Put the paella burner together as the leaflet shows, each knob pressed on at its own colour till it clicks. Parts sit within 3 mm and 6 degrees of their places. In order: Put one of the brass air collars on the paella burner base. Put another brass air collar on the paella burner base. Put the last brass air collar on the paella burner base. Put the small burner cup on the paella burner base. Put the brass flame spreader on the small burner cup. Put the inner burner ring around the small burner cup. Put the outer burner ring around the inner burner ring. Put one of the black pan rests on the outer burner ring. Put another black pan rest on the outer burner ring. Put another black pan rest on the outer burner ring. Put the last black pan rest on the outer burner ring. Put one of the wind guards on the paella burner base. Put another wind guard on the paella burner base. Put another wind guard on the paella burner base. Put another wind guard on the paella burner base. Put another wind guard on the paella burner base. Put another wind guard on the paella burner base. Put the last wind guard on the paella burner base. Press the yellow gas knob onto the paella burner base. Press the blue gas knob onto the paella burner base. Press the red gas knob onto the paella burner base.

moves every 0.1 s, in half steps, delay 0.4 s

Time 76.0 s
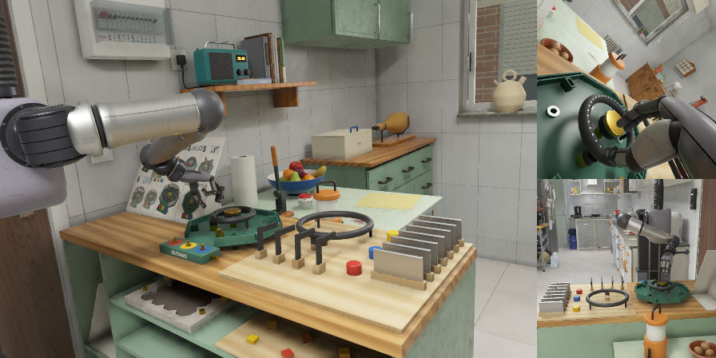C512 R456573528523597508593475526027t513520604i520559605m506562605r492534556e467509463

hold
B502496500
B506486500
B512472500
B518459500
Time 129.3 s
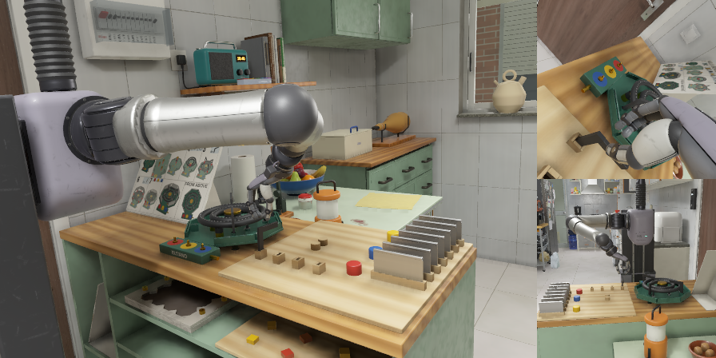C512 R493573482499600500423499564018t512524605i520555606m505555606r492534555e508512398

R501536506
R500536502
R498530502
R498518500
hold
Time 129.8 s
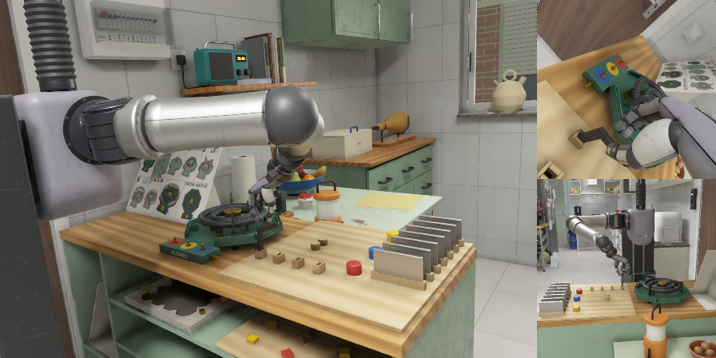C512 R494576483500600500423500563018t512524605i520555606m505555606r492534555e508512400

hold
hold
hold
Rt500506500i500493500m500494500
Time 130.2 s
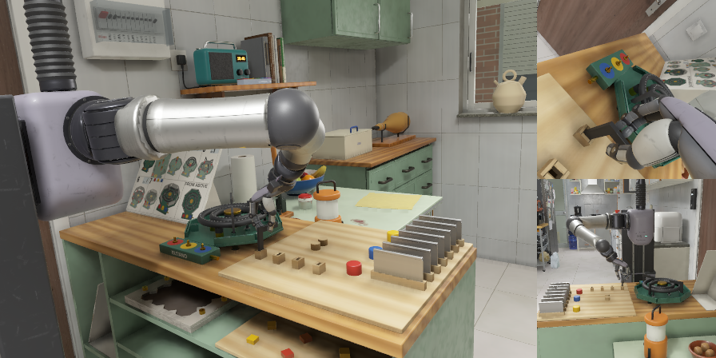C512 R494581483500600500423500563018t512524605i520555606m505555606r492534555e508513401

hold
Rt500506500i500493500m500494500
Rt500506499i500493499m500494499
Rt500505499i500493499m500494499
Rt500502500i500497500m500494500
Rt500504499i499497499m500499499
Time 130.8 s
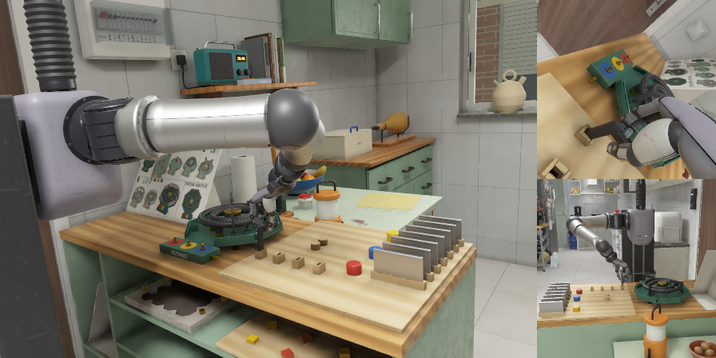C512 R494581483500600500423500563011t513527605i520550606m505551606r492534555e508513401

Rt501510497i499495498m500498498r500500499
R498500502t502516494i498493497m500496497r500500497
Rm500495497
R498488502t502515494i498491497m499493497
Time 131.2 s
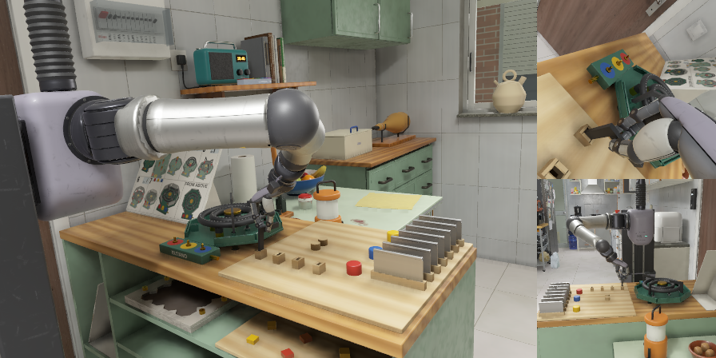C512 R494581483500600500423500563003t512530605i520546606m505546606r492534555e508513401

R498466502r500500498
R494438503500502500500t501514495i498491496r500500498
R487414511500504500500r500500498
R476404522500510498500e497478492
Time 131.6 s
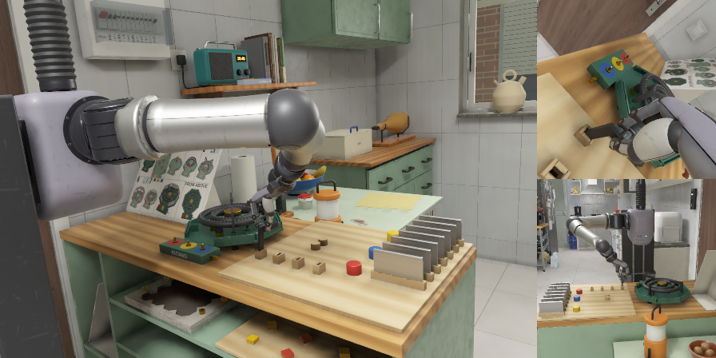C512 R494581483500600500423500563001t513532604i520546606m505546605r492534553e508513401

R463408535500518498500r500500498
R450422544502522498500
R443438551504526500500
R439456555504528500500r500501498
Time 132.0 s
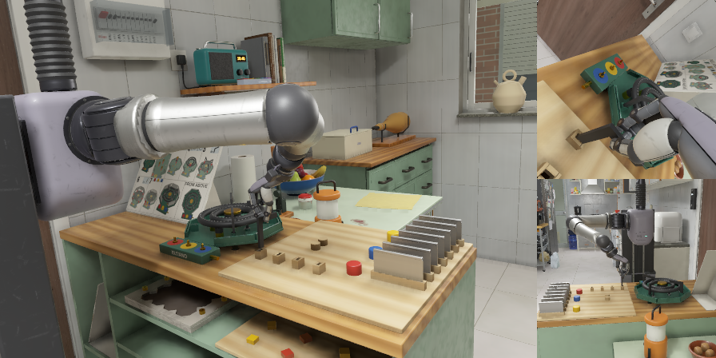C512 R493573484500600500423500564001t512531604i520545606m504545605r492534551e508511400

R441472555504528500500
R441484553502528498500e506478547
R445492551504526498500
R445496549504524498500t502515494r500501499
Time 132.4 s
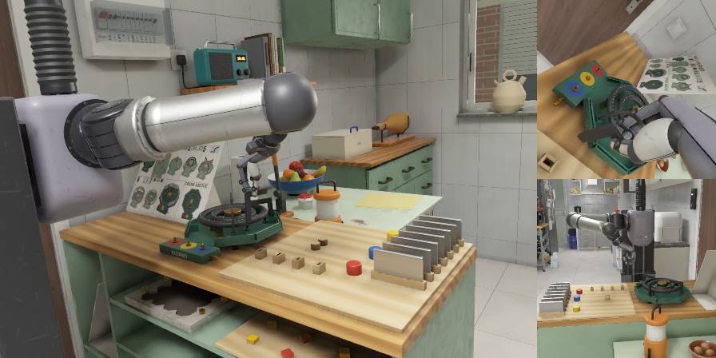C512 R486559490501600501431500572001t512531604i520545605m504545605r492534549e508507402

R450500546504522498500
R452500544502522498500
R454502542502522498500
R454504540502522498500
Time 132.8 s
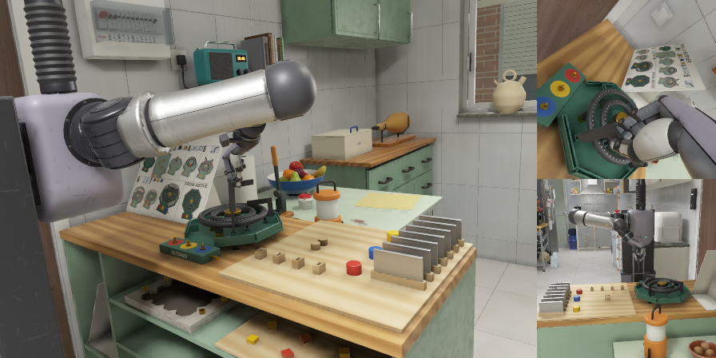C512 R477556499502600502444499583001t512531604i520545605m504545605r492535547e509502409

R454504540502520498500
R454506540502520498500
R454508542502522498500e488492565
R452512544502524498500
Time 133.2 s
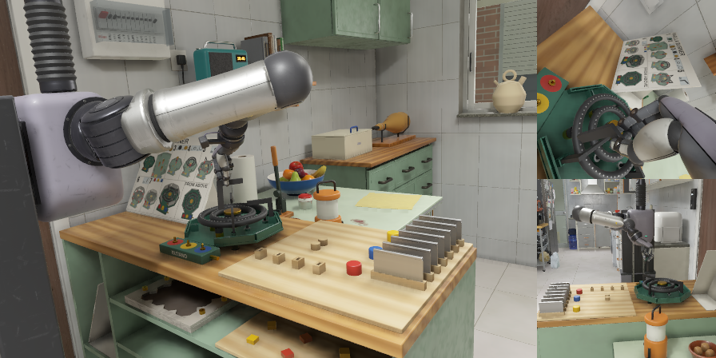C512 R469556507504600504455499589001t512532604i520545605m504546605r492536547e508498419

R447514547504524498500
R445518549504526498500
R443524551504526498500
R445530549502526498500
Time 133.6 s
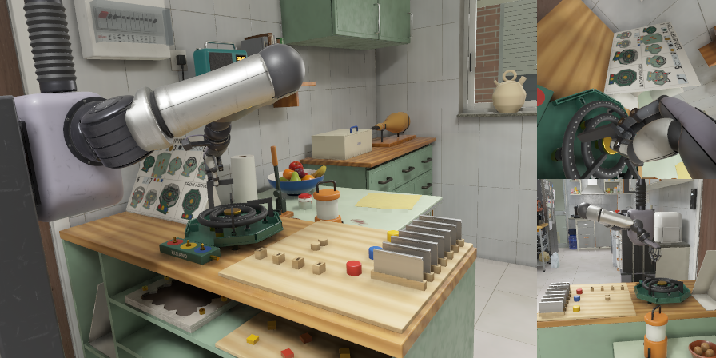C512 R462557514506600504466498594001t512532604i520545605m504546605r492536546e506494429

R452536544502522498500
R463540533502516498500
R476542520502510498500
R487536509
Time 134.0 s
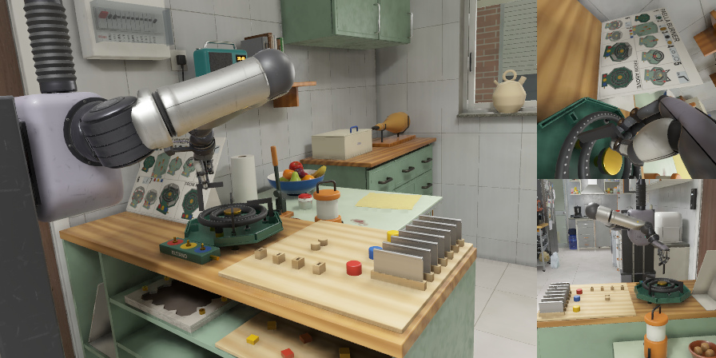C512 R453561522507600504480497598001t512532604i520545605m504546605r492536546e503495443

hold
hold
hold
hold
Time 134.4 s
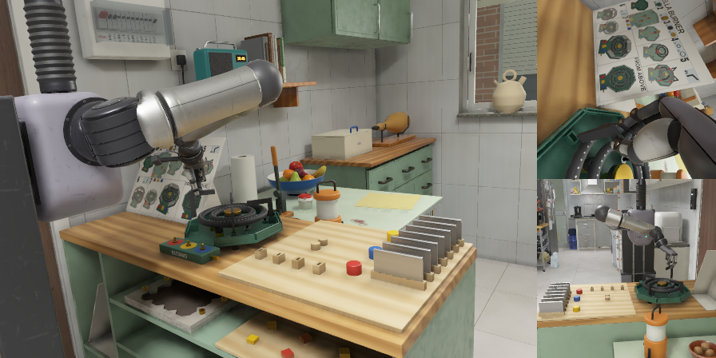C512 R446567528509600504491496600001t512532604i520545605m504546605r492536546e498499455

hold
R498500500
R498502502500498498500
R498506502e500512504
R498508502
R498510500
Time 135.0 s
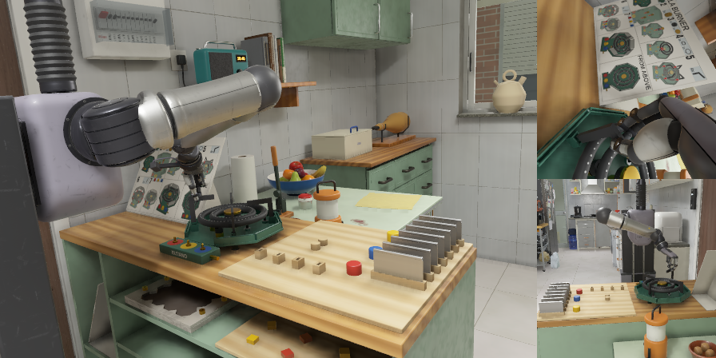C512 R446570528509599505492496600001t512532604i520545605m504546605r492536546e497500456

R498512500
R498512500
R498512500
R498510500
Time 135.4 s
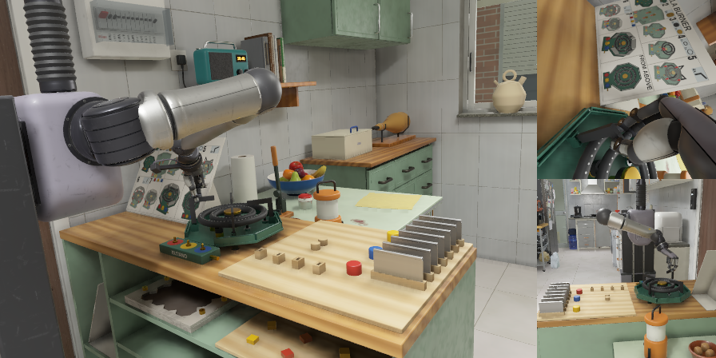C512 R446571529510599505491496599001t512532604i520545605m504546605r492536546e497502456

R498512500
R498512500
R498512500
R498510500
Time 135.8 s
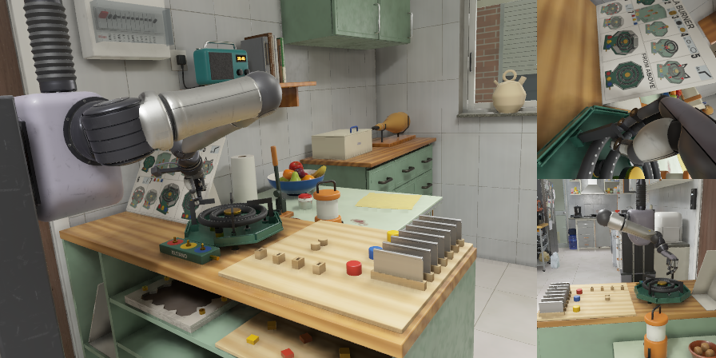C512 R446574529510599505491496599001t512532604i520545605m504546605r492536546e497503457

R498510500
hold
hold
hold
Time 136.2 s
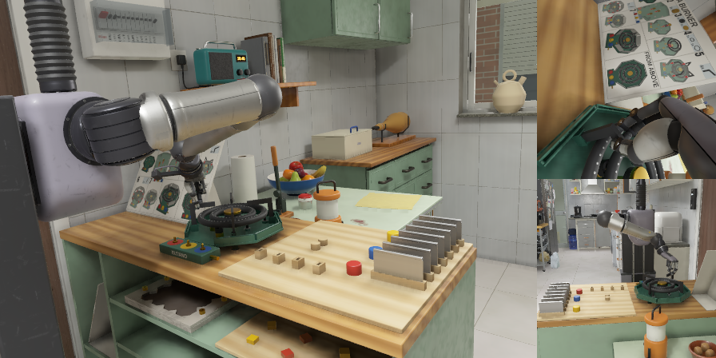C512 R446576529510599505491496599001t512532604i520545605m504546605r492536546e497505457

hold
Rt501507498i499496499m500496498
R498498500t501500500i500499500m500499500
R498496500t500498500i500501500m500502500
R498494500t500498500i500503500m500503500
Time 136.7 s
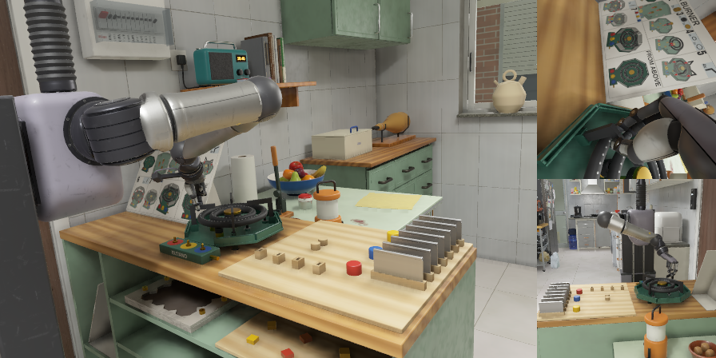C512 R446577529510599505491496599001t512532604i520545605m504546605r492536546e497505457

R498490500t500497500i500504500m500504500
R500484498t500495500i500508500m500507500r500499502
R505472494t500496500r500499504
R513460487500504500500m501504500r500499504
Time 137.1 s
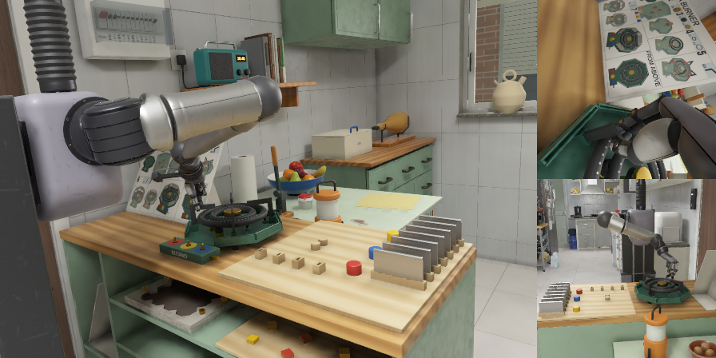C512 R446577529510599505491496599005t512529605i520546606m504547606r492536546e497505457

R540454463500508500500r500499505
R568456440500514502500r500499505
R594462416502520502500e552480376
R609470406502522504500e550492354
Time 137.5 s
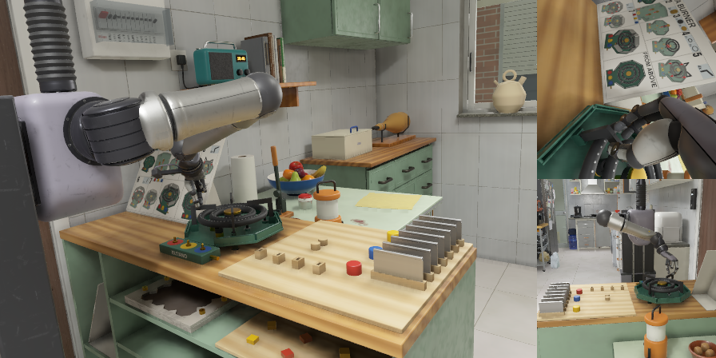C512 R447574528510599505491496599016t512525605i520554606m504553605r492535549e497504457

R617478404502524502500r500500501e540504345
R623484409500524502500r500500501e527510342
R629490413500524502500
R630492416500524502500
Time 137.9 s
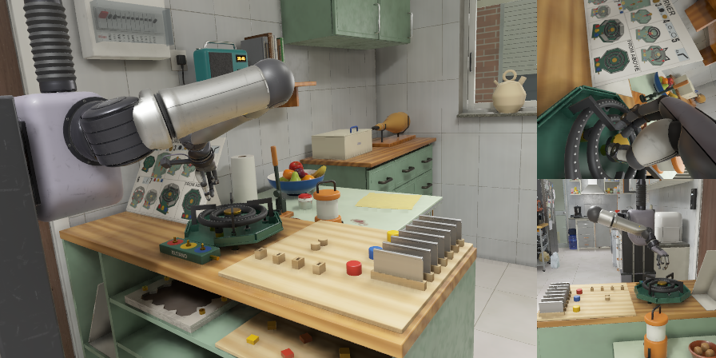C512 R459567518509599505499495600017t512525605i520555606m505554605r492534554e503499444

R627494411502524502500
R621496405502524502500
R612498396502524502500
R605500387502524502500
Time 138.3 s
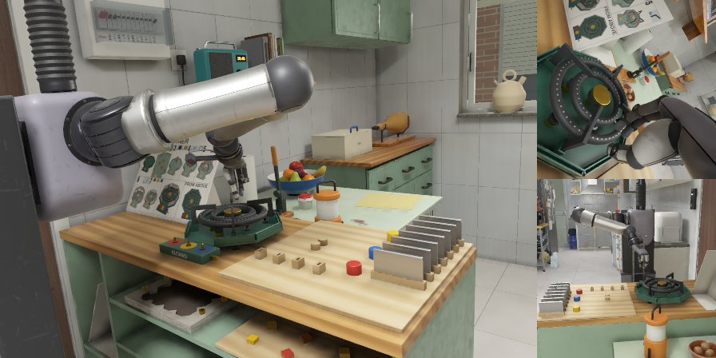C512 R480564503508600505513494599017t512525605i520555606m505554605r492534555e509500418

R599500383502524502500
R599500383500524502500
R605502387500526502500
R612504392502526502500
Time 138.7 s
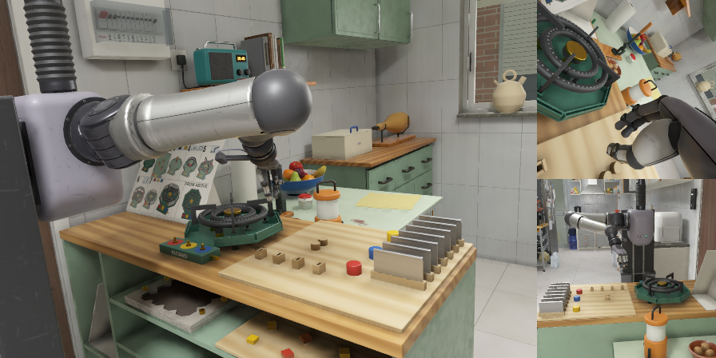C512 R501564487507600505527493596017t512525605i520555606m505554605r492534555e505506392

R616508396502524502500
R618512396502524502500
R618516398502524500500
R616522400502524500500
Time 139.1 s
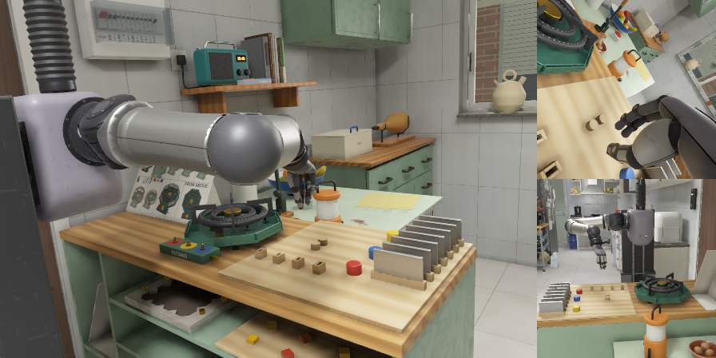C512 R519564467506600505541493591017t512525605i520555606m505554605r492534555e493519372

R611532404502524500500
R603540411502522500500
R581546429500518500500
R555544453500512500500
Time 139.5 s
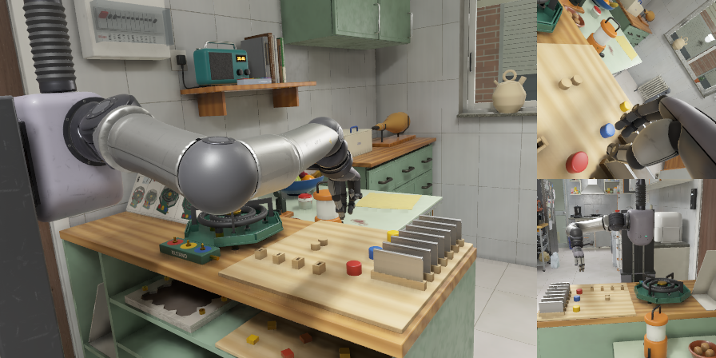C512 R539566450505600506553492584017t512525605i520555606m505554605r492534555e485525365

R528530477
R511516491
hold
hold
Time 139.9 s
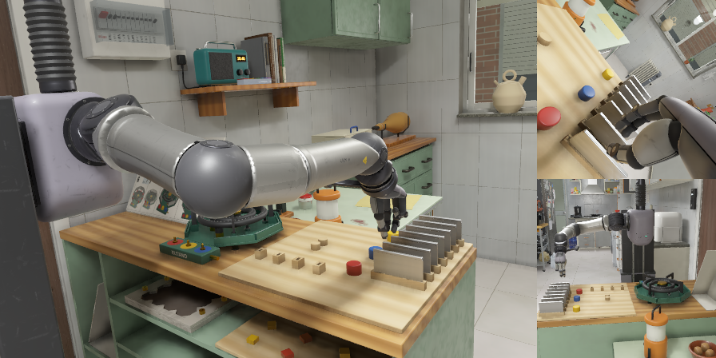C512 R556573436505600507563491577017t512525605i520555606m505554605r492534555e484526364

hold
R496506504
R496516504500502500500
R496526504
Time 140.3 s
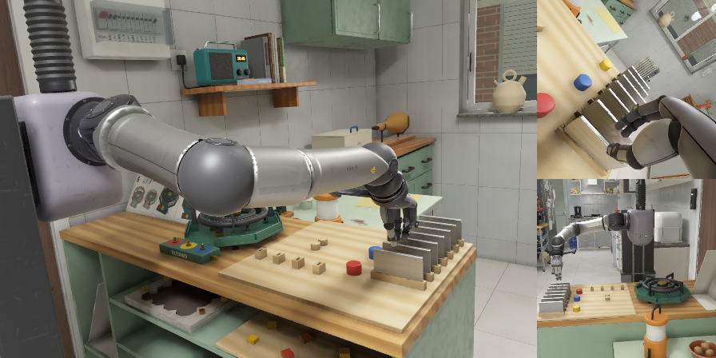C512 R558576434506600507564491576017t512525605i520555606m505554605r492534555e485526365

R498534504
R498534502
R498528502
R498516502
hold
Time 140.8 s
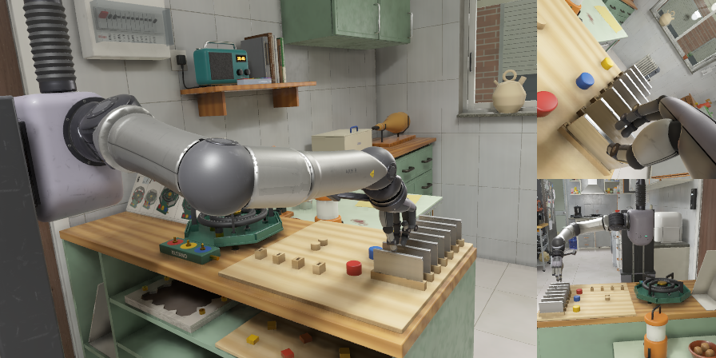C512 R558578434506600507564491576017t512525605i520555606m505554605r492534555e485526365

hold
hold
Rt500504500i500494500m500495500
Rt500505500i500493500
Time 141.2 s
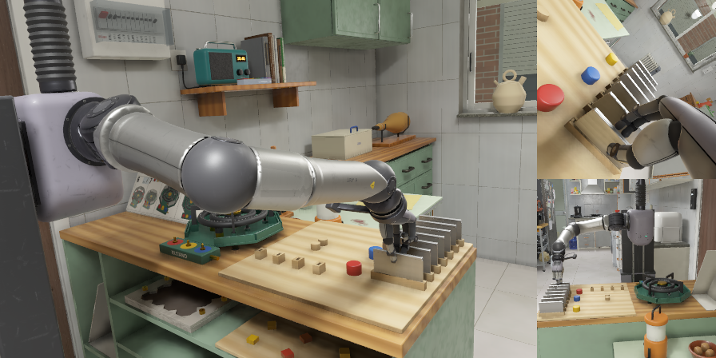C512 R558583434506600507565491576017t512525605i520555606m505554605r492534555e486525366

Rt500505500i500493500m500494500
Rt500505500i500493499m500494500
Rt500505500i500493499m500494500
Rt500505500m500494500
Rt501505498i499498499m500498498
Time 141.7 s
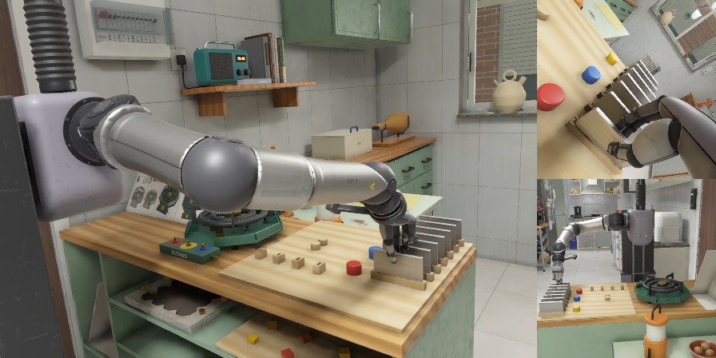C512 R558584434506600507565491576011t512527605i520551606m505551606r492534555e486525366

Rt502512495i498495498m499496497r500500498
Rt503519491i498492496m499493495
Rt502519492i498491496r500500497
R498496502i498490496m499491496
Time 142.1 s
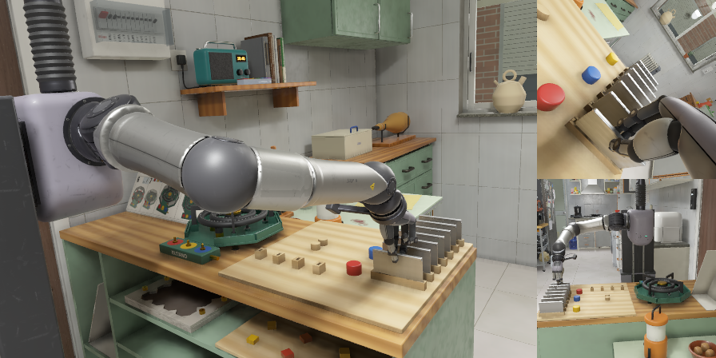C512 R558584434506600507565491576002t512530605i520544606m506545606r492534555e486525366

R498478502i497490496r500500498
R496456504r500500498
R488426519r500500498
R478404540
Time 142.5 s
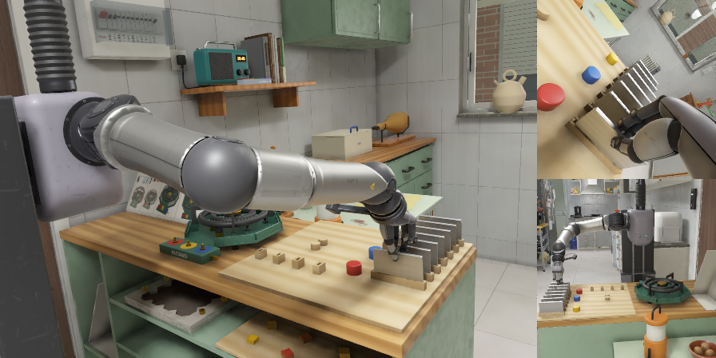C512 R558584434506600507565491576000t513534604i520544605m505545605r492534553e486525366

R463400571r500500498
R451408596500500502500
R439426613
R435442620502500502500m501492495r500501498
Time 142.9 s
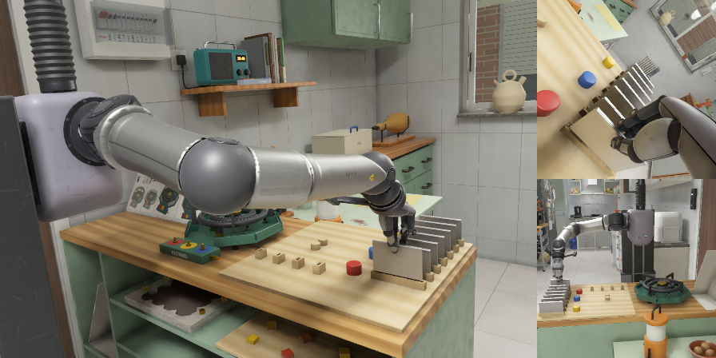C512 R557578435506600507565491576000t512533604i520544605m504544605r492534551e485525365

R432458624
R430468626502500502500
R430476628
R430484630502502502500r500501499
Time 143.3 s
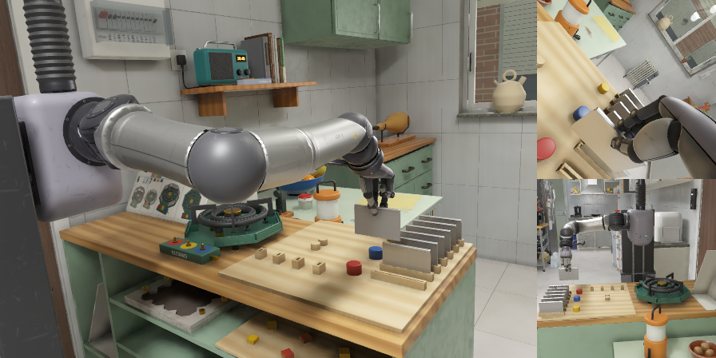C512 R550563448505600507565492576000t512533604i520544605m504544605r492534549e489522368

R428490632
R427494634504500502500
R425498634504500502500
R425500634e530454627
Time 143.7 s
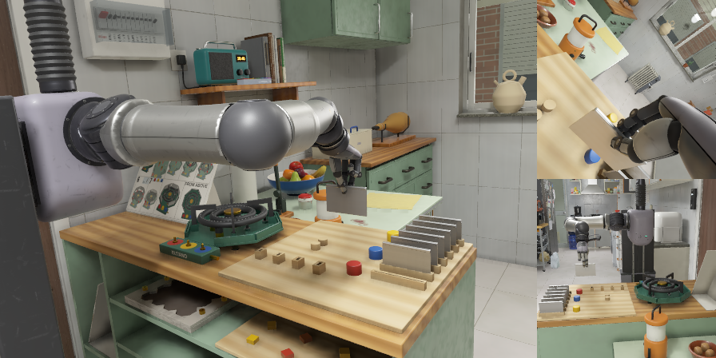C512 R539556469504600507565492576000t512533604i520544605m506544605r492535547e498514377

R425500634e522464635
R425500636502500502500e511472640
R425504636504500502500e499476643
R425508634e489486642
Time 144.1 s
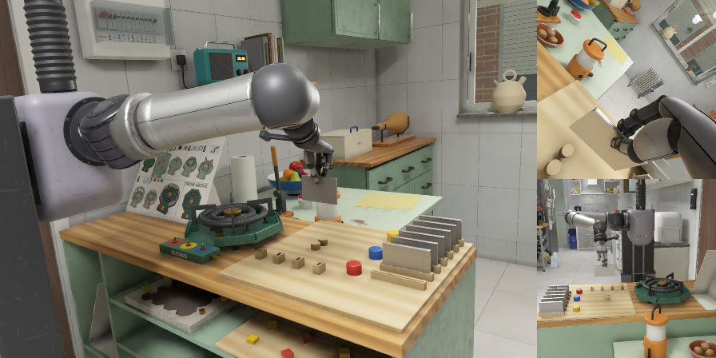C512 R527555492503600508565492575000t512533604i520544605m506544605r492536547e506503395

R425512634e479498641
R426518632504502500500
R426528630
R428538628504500502500
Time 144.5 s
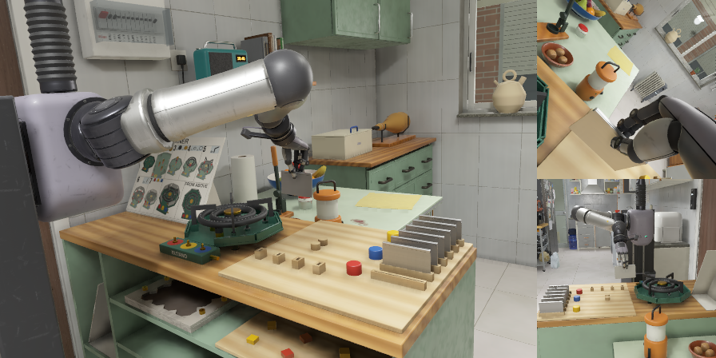C512 R515556514502600509566492575000t512533604i520544605m506544605r492536547e508497419

R433550616
R442560601e444550603
R459564571e457552572
R478560538
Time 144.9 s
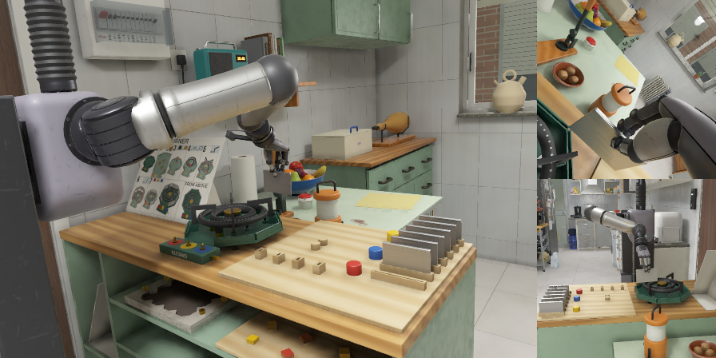C512 R502559537501599510566491574000t512533604i520544605m506544605r492536547e503498443

R491540515
hold
hold
hold
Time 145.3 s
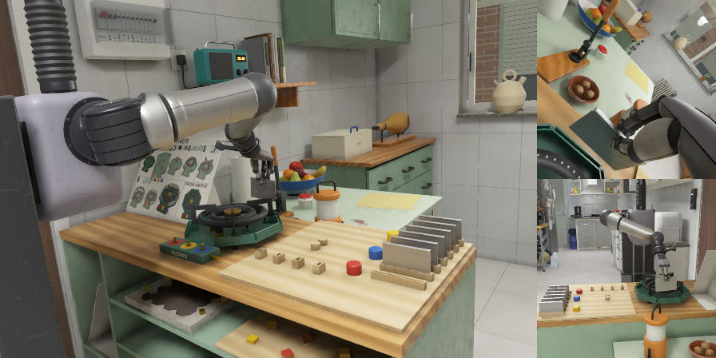C512 R492569555500599511566492574000t512533604i520544605m506544605r492536547e494505461

hold
hold
R500498498
R500496496
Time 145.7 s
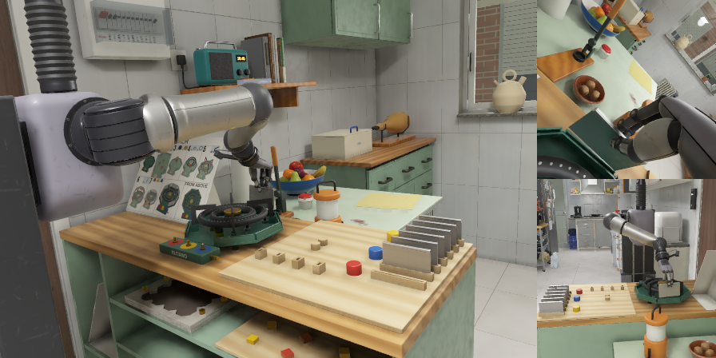C512 R491574557500599511566491574000t512533604i520544605m506544605r492536547e492508464

hold
hold
R498498500500502500500
R498498500
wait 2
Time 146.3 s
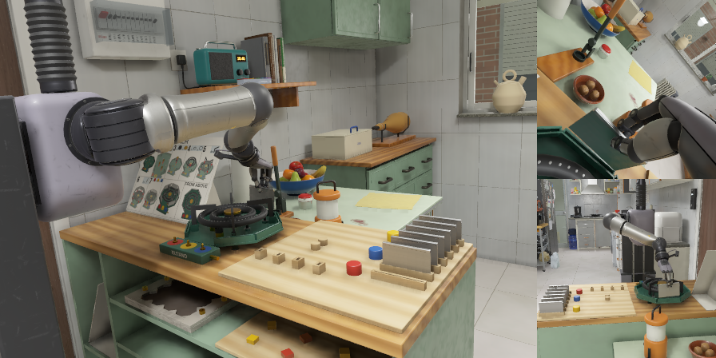C512 R491574556500599511566491575000t512533604i520544605m506544605r492536547e493508464

R496500498
R494504495502498498500
R494506495504498498500
R496506498
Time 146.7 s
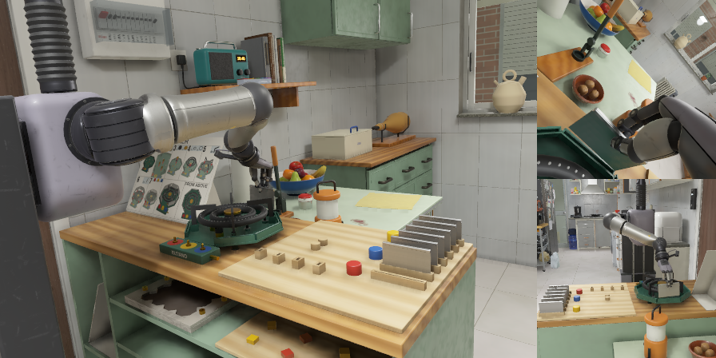C512 R491574556500599511567491574000t512533604i520544605m506544605r492536547e493508464

R496506498
hold
R498504500
R498504500
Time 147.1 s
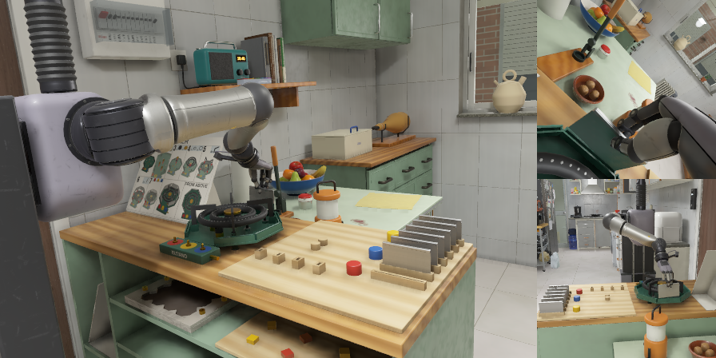C512 R491575556501599513566490574000t512533604i520544605m506544605r492536547e493508463

R500506498
R500504496
R500504496498500498500
R498504500497500494500
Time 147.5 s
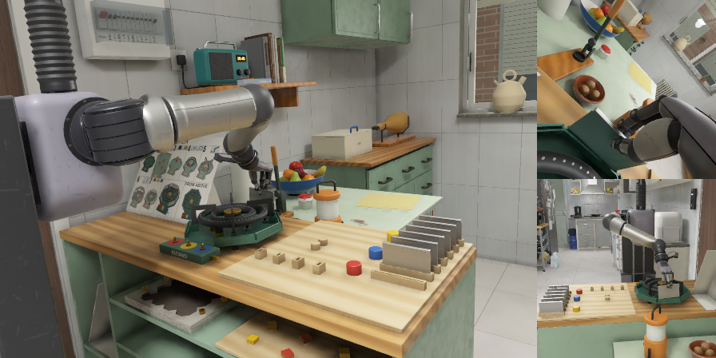C512 R491576556501599513566490574000t512533604i520544605m506544605r492536547e493509463

R494506501495500491500
R494508503495500491500
R494510503495500493500
R496512502
